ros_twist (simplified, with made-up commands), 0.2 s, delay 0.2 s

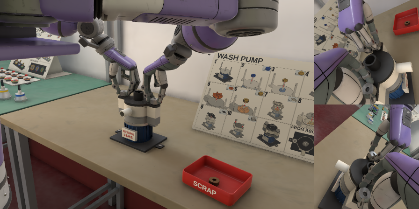R 470 -61 156, 0 -1 -100, 10 99 -1, 17, tips 15 30 124, 25 62 126, 6 62 125, -10 41 57. L 468 63 156, -1 0 -100, -51 86 1, 18, tips 15 -30 124, 24 -62 126, 6 -64 125, -10 -41 58. Base. Camera -167 -525 416, 77 55 -33, 59 -81 3

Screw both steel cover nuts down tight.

right_twist: {linear: {x: -0.003, y: 0.000, z: 0.000}, angular: {x: 0.00, y: 0.00, z: -1.13}}
right_gripper: {position: 0.003}
right_thumb: {thumb_x: 0.000, thumb_y: 0.000, thumb_z: 0.000}
right_index: {index_x: 0.000, index_y: 0.000, index_z: 0.000}
right_middle: {middle_x: 0.000, middle_y: 0.000, middle_z: 0.000}
right_ring: {ring_x: 0.000, ring_y: 0.000, ring_z: 0.000}
left_twist: {linear: {x: 0.000, y: 0.000, z: 0.000}, angular: {x: -0.04, y: 0.01, z: -1.15}}
left_gripper: {position: 0.003}
left_thumb: {thumb_x: 0.000, thumb_y: 0.000, thumb_z: 0.000}
left_index: {index_x: 0.000, index_y: 0.000, index_z: 0.000}
left_middle: {middle_x: 0.000, middle_y: 0.000, middle_z: 0.000}
left_ring: {ring_x: 0.000, ring_y: -0.005, ring_z: -0.004}
cmd_vel: {linear: {x: 0.000, y: 0.000}, angular: {z: 0.00}}
